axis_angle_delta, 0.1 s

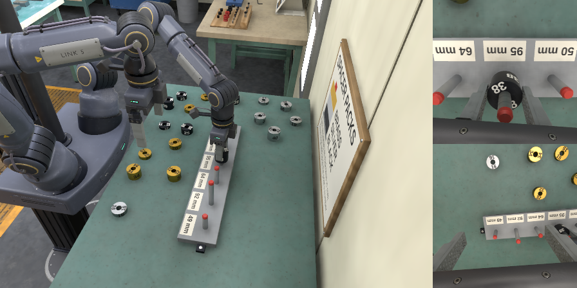R 409 -178 1179, 0 0 -100, 0 100 0, 110. L 547 27 929, 0 0 -100, 9 100 0, 46. Base. Camera 670 -739 1666, -13 73 -67, 98 19 1

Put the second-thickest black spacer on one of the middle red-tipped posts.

right position: 0.0 0.0 0.0
left position: 0.0 0.0 -1.8; rotation: -0.40 -0.92 0.00 0.2; gripper: 2.5
base: 0.0 0.0 0.0
